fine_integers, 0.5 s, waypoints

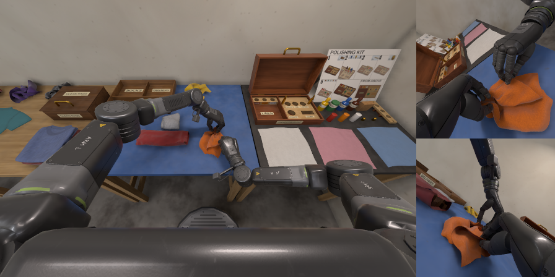R 455 -64 32, 67 20 -71, 68 21 70, 0, tips 14 39 125, 19 51 126, 4 48 126, -13 47 122, -28 49 109. L 533 -37 44, -3 0 -100, 0 100 0, 13, tips 15 -33 124, 21 -60 127, 4 -63 125, -13 -61 122, -29 -65 110. Base. Head 0 54. Camera 68 -1 624, 58 0 -82, 0 -100 0
45541,-6360,3238,15154,20482,8403,0,1432,3916,12494,1918,5142,12582,447,4804,12588,-1267,4698,12198,-2795,4896,10941,53267,-3732,4360,17,-31070,-43,1309,1478,-3346,12413,2122,-6030,12658,378,-6278,12526,-1335,-6081,12232,-2905,-6465,11025,0,0,0,1,9506

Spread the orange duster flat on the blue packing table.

45504,-6336,3265,15157,20493,8374,59,1711,6210,11545,1938,3733,11997,468,4143,12224,-1266,4729,12196,-2782,4970,10939,53291,-3727,4397,10,-31055,7,3208,1486,-2343,12497,2044,-7108,12573,389,-7040,12524,-1297,-7084,12187,-2765,-7260,10885,2,1,2,3,9501
